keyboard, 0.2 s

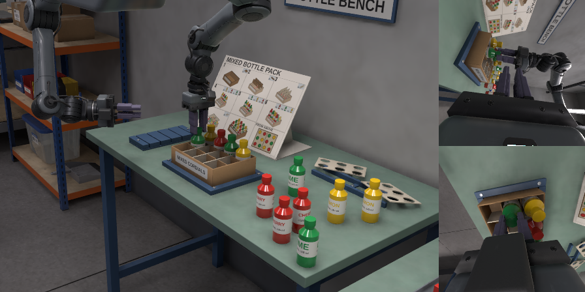R -52 584 1616, 0 100 0, 79 0 61, 25. L -247 535 1630, 100 0 5, 0 -100 0, 14. Base. Camera 704, 1 37 93, 100 -3 0

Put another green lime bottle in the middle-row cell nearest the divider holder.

R> f2 z15
